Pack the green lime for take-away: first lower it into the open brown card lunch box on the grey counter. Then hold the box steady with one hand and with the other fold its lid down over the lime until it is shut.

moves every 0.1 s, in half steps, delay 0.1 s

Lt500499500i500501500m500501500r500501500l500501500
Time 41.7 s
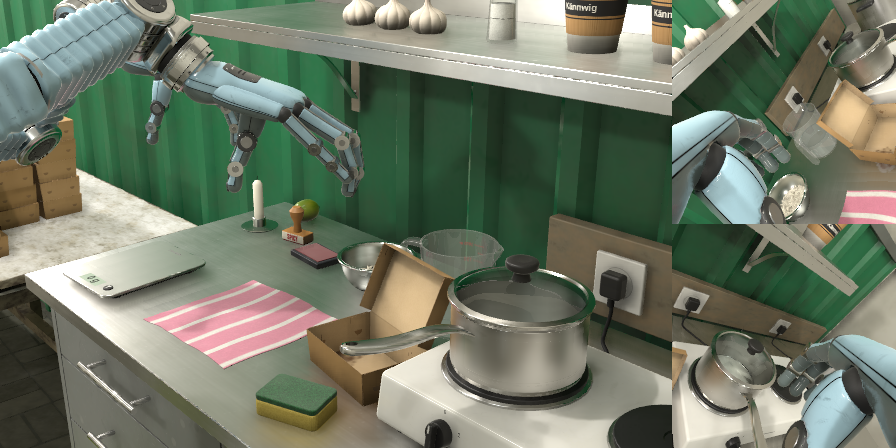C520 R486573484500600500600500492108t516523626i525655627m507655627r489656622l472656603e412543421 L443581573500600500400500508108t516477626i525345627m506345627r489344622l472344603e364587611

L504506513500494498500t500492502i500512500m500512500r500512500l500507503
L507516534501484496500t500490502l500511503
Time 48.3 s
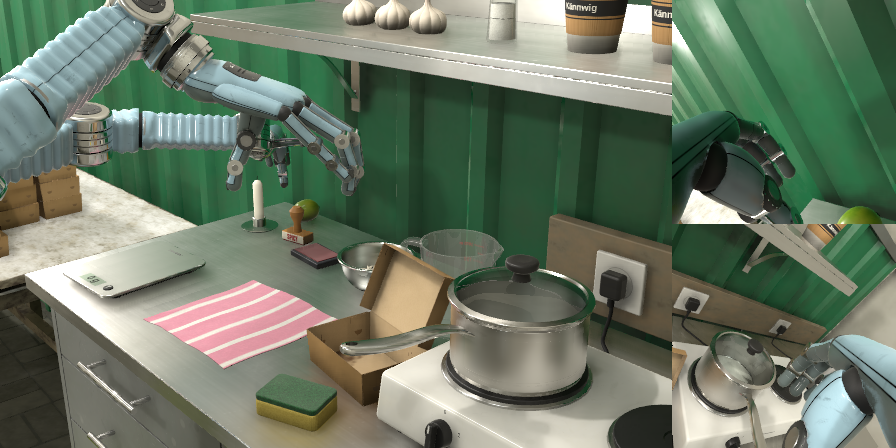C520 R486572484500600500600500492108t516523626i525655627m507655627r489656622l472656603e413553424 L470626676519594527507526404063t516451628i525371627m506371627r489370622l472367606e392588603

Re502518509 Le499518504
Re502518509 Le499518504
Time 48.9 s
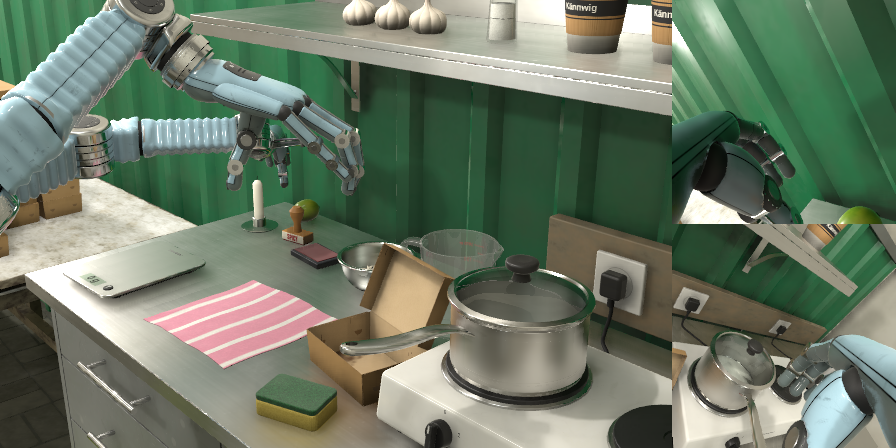C520 R486572484500600500600500492108t516523626i525655627m507655627r489656622l472656603e413558426 L470626676519594527507526404063t516451628i525371627m506371627r489370622l472367606e391593604

Re502518509 Le502518502
Re502518511 Le502518502
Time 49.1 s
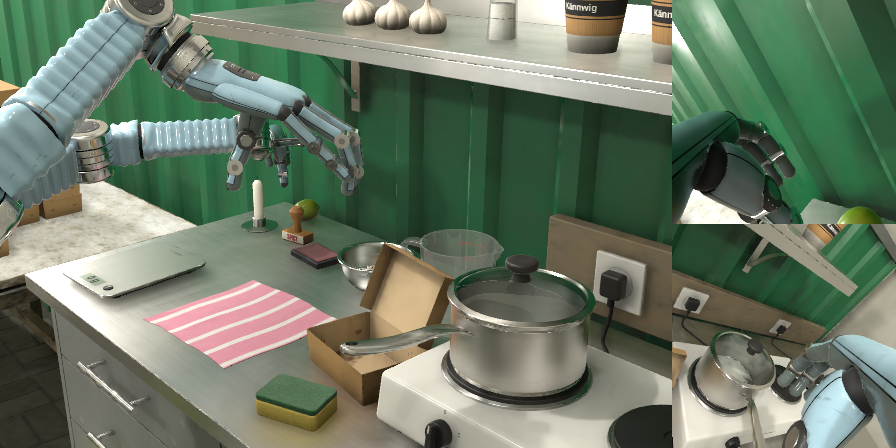C520 R486572484500600500600500492108t516523626i525655627m507655627r489656622l472656603e414561428 L470626676519594527507526404063t516451628i525371627m506371627r489370622l472367606e391596604

Re502520511 Le502522502
R498500500e502520513 Le502524500
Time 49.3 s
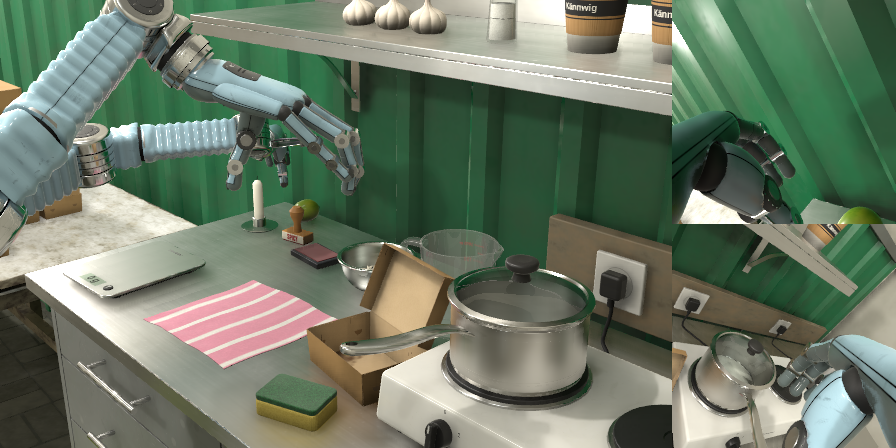C520 R486572484500600500600500492108t516523626i525655627m507655627r489656622l472656603e414563429 L470626676519594527507526404063t516451628i525371627m506371627r489370622l472367606e391599605

Re504522513 L500498500e502526500
Re504522513 Le504524501
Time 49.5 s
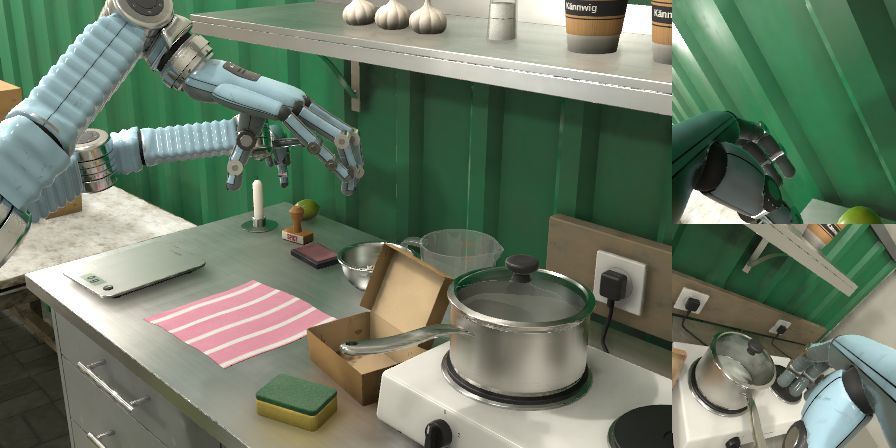C520 R486572484500600500600500492108t516523626i525655627m507655627r489656622l472656603e414564430 L470626676519594527507526404063t516451628i525371627m506371627r489370622l472367606e391600605

Re502520513 L498500500e504522501
Re501520515 Le504524499
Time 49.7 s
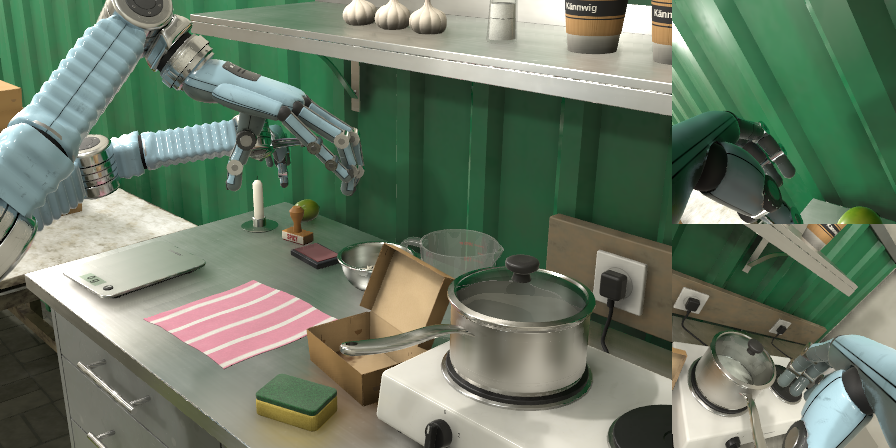C520 R486572484500600500600500492108t516523626i525655627m507655627r489656622l472656603e415566431 L470626676519594527507526404063t516451628i525371627m506371627r489370622l472367606e391602605

R500502500e501518515 Le504524499
Re502514511 Le504520499
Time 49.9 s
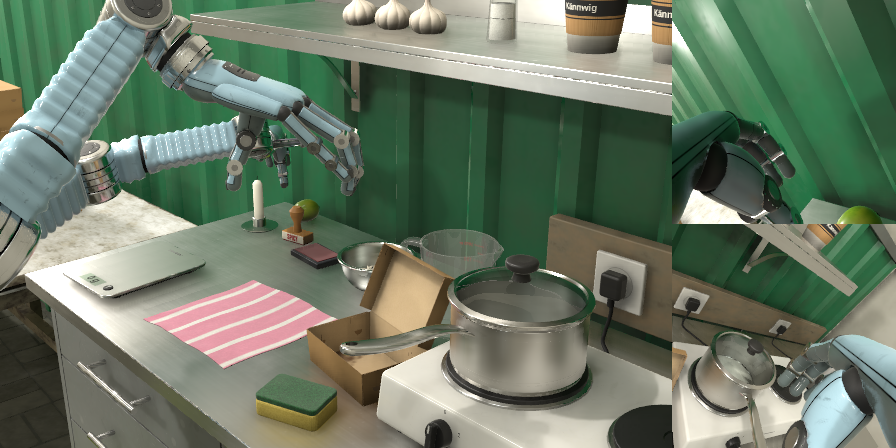C520 R486572484500600500600500492108t516523626i525655627m507655627r489656622l472656603e415570434 L470627676519594527507526404063t516451628i525371627m506371627r489370622l472367606e392606605

Re500510508 Le504514499
R498500498 L498500500
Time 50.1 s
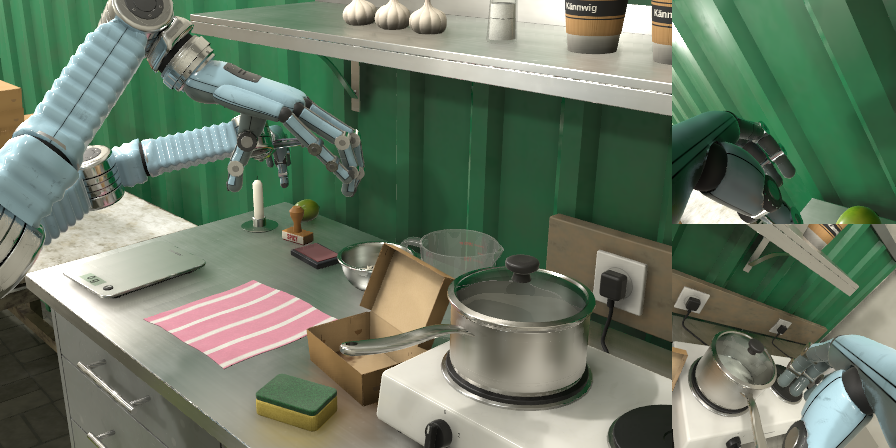C520 R486572484500600500600500492108t516523626i525655627m507655627r489656622l472656603e415570434 L470626676519594527507526404063t516451628i525371627m506371627r489370622l472367606e392607605

Re501508504 Le504510499
hold
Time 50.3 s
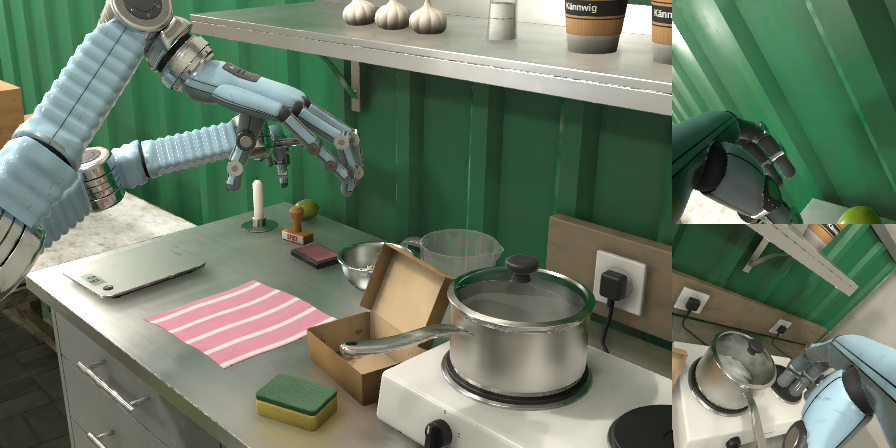C520 R486572484500600500600500492108t516523626i525655627m507655627r489656622l472656603e415571435 L470626676519594527507526404063t516451628i525371627m506371627r489370622l472367606e392609605

hold
hold
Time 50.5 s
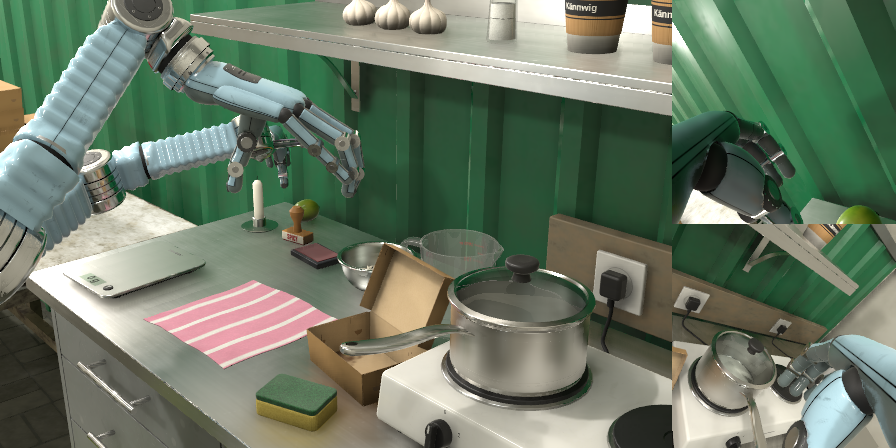C520 R486573484500600500600500492108t516523626i525655627m507655627r489656622l472656603e415572435 L471627676519594527507526404063t516451628i525371627m506371627r489370622l472367606e392609605

hold
hold
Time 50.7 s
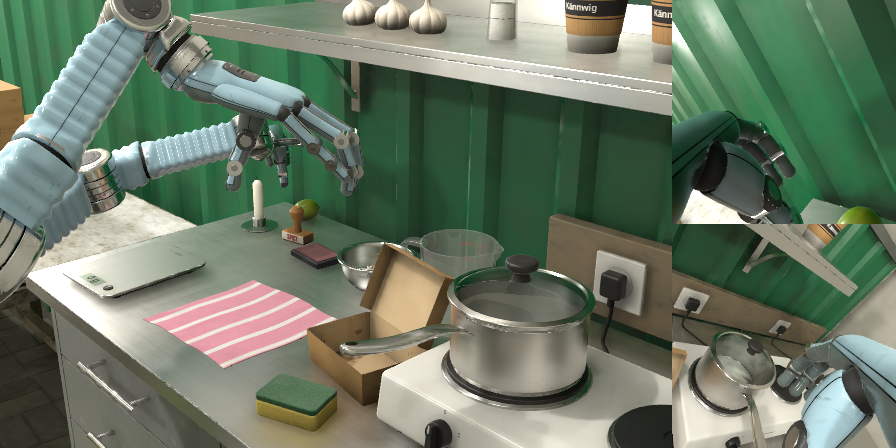C520 R485572484500600500600500492108t516523626i525655627m507655627r489656622l472656603e415571435 L470626676519594527507526404063t516451628i525371627m506371627r489370622l472367606e392609605

hold
L514516513
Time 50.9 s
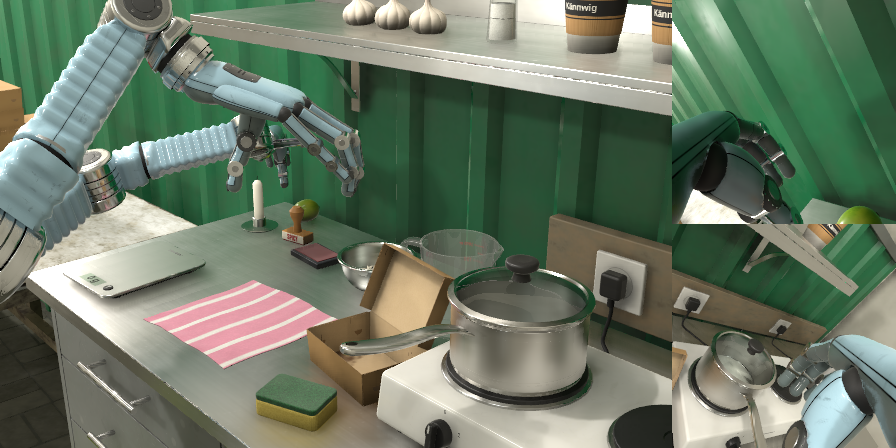C520 R486573484500600500600500492108t516523626i525655627m507655627r489656622l472656603e415572435 L470627676519594527507526404063t516451628i525371627m506371627r489370622l472367606e392609605

L527534526500502502500
L538548534
